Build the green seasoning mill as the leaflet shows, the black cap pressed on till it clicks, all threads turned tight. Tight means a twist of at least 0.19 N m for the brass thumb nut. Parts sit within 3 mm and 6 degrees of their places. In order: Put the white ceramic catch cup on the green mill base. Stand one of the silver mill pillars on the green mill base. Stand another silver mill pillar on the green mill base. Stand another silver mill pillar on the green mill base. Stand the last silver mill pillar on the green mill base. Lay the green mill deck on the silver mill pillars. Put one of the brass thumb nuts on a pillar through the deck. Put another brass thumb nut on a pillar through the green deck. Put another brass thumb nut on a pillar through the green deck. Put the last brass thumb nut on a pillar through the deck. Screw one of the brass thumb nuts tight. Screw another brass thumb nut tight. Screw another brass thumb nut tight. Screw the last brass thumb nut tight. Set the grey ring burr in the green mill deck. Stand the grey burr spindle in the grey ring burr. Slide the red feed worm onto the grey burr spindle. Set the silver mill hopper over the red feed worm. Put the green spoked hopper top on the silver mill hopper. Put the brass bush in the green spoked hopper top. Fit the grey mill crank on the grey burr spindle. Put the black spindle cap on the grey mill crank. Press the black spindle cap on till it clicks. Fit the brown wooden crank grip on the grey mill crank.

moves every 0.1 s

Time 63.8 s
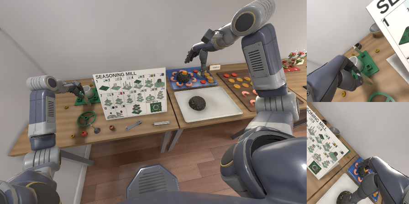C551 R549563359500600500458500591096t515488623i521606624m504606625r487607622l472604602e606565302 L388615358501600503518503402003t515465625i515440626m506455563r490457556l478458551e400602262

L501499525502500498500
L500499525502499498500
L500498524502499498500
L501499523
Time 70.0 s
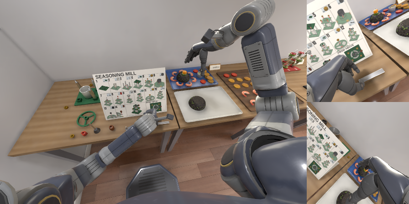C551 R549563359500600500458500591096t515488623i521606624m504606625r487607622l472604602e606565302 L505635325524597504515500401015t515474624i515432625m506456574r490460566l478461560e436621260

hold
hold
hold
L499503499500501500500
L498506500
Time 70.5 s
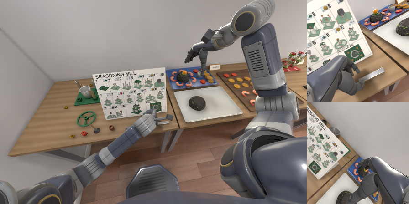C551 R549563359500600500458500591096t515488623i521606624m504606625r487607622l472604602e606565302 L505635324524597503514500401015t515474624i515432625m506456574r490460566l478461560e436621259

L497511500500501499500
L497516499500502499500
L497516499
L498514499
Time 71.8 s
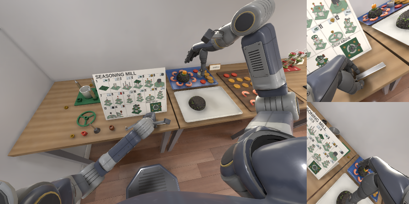C551 R549563359500600500458500591096t515488623i521606624m504606625r487607622l472604602e606565302 L504644325525597503512500401010t515471624i516436625m506456574r490460566l478461560e436624251

Li500504500
Lt500497500i500505500
Lt499497500i500505500
Li501505500
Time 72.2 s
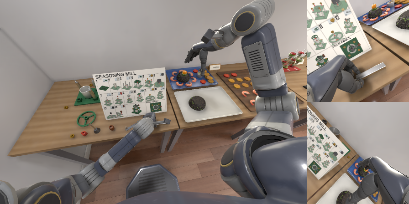C551 R549563359500600500458500591096t515488623i521606624m504606625r487607622l472604602e606565302 L504644325525597503512500401006t515469624i516440626m506456574r490460566l478461560e436624251

Lt500499500i500502499
Lt501498499i501503498m500500498r500500499l501500498
L500498499t501495499i501505498m500500497r500500498e497498504
L500495499500500499500r500500497l501500497e497498505
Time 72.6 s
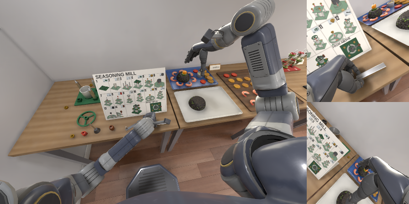C551 R549563359500600500458500591096t515488623i521606624m504606625r487607622l472604602e606565302 L504644325525597503512500401006t515469624i516441625m506456573r490460565l479461558e435624252

L501490499501500497500i500504500m500500497e498499504
L504484499501500495500e499499505
L506480499501500494500t500496499m500500498r500499499
L509478500501500493500
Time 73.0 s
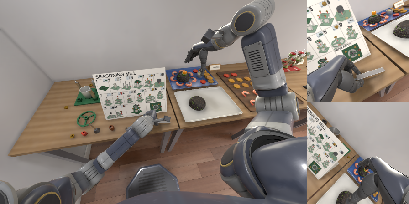C551 R549563359500600500458500591096t515488623i521606624m504606625r487607622l472604602e606565302 L506638325531595504512500401005t516469624i516441626m506456570r490460562l479461557e435623254

L512478500501500493500
L515479501501500492500
L516482501501500492500
L516485501501500493500
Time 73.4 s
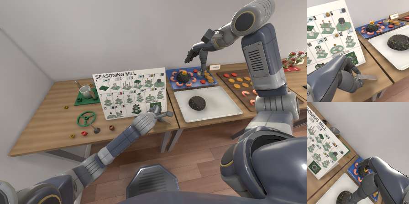C551 R549563359500600500458500591096t515488623i521606624m504606625r487607622l472604602e606565302 L514628326543590506512500401005t515469624i516441626m506456569r491459562l479461556e436621259

L513489500501501495500
L509493500500500497500
L504496499500500498500
hold
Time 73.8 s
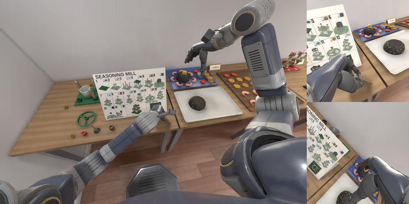C551 R549563359500600500458500591096t515488623i521606624m504606625r487607622l472604602e606565302 L517626326546588506512500401005t515469624i516441626m506456569r491459562l479461556e437620262

L499499499
hold
hold
L499496499t501492498i501509497l500499499
L498491498t501488496i502513495m500500498r499499498l500499498
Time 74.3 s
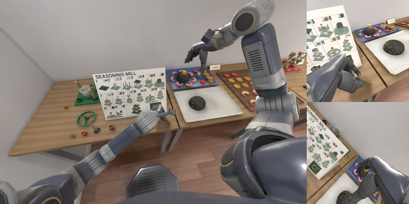C551 R549563359500600500458500591096t515488623i521606624m504606625r487607622l472604602e606565302 L518625326547588506512500401005t515469624i516441626m506456569r491459562l479460556e437620263

L492485496t502485495i503515494m500500497r499500497
L485479494500500501500t502485496r500500497l500500498e495496507
L475476491500499502500m500500497r500499497l500500498e492496504
L467476487500500503500m500500497r500499497l500499498e490499499
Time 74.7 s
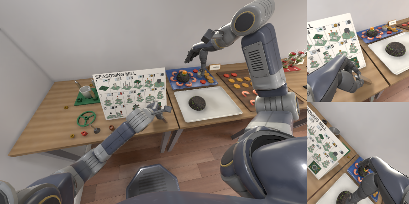C552 R549563359500600500458500591096t515488623i521606624m504606625r487607622l472604602e606565302 L511617324545589506512501401004t515468624i517442625m506456566r490459559l479460554e435619264

L461477485500500503500l500499498e489500495
L458477484499500504500e489500495
L457477483499499504500m500499498r500499499l500499499e489498496
L457478484500499504500e487497498
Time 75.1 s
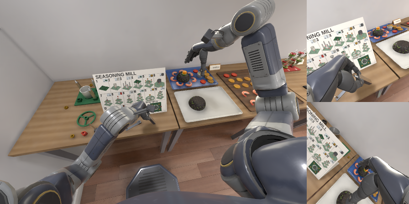C551 R549564359500600500458500591096t515488623i521606624m504606625r487607622l472604602e606565302 L492606317540591506513501401004t515468624i517442625m507455563r490458556l478458552e430619262

L456480487500500504500
L454483491499500504500
L452489497499500504500
L451493503499500504500
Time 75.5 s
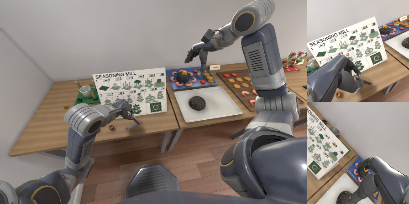C551 R549563359500600500458500591096t515488623i521606624m504606625r487607622l472604602e606565302 L474600314535593506513501401004t515468624i517442625m507455563r490457556l478458551e424618259

L451497507499500504500
L451499510500499504500e483497489
L450499511500499504500
L450499511500499504500
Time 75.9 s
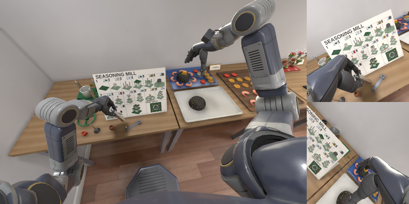C551 R549563359500600500458500591096t515488623i521606624m504606625r487607622l472604602e606565302 L452600318530595505514501401004t515468624i517442625m507455563r490457556l478458551e418617255

L450499511500500504500
L450500511500500504500
L450500511500499504500
L451499511500499504500
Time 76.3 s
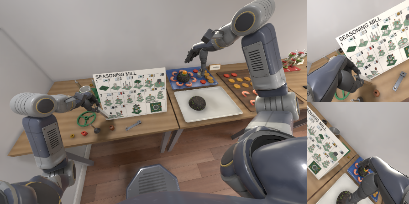C551 R549563359500600500458500591096t515488623i521606624m504606625r487607622l472604602e606565302 L427600323524597505515501401004t515468624i517442625m507455563r490457556l478458551e412615252

L451499511500499504500t503485495
L451499511500499504500e482488499
L451499511500499504500e481487499
L451500510500499504500
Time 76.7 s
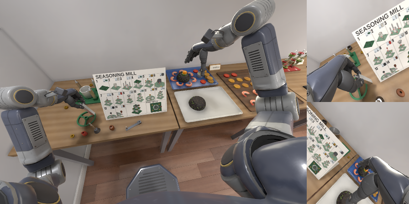C551 R549563359500600500458500591096t515488623i521606624m504606625r487607622l472604602e606565302 L405600328518598504515501401004t516468624i517442626m507455563r490457556l478458551e404610252

L451500510500499504500
L451499511500500504500
L453500513500500504500
L455503515500499504500
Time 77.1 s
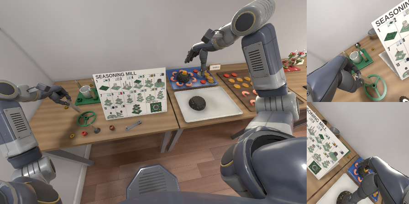C551 R549563359500600500458500591096t515488623i521606624m504606625r487607622l472604602e606565302 L386600333514599503515501401004t517468624i517442626m507455563r490457556l478458551e398604253

L459507520500499504500
L463510525500499505500
L466513530500499505500
L468516533500499504500
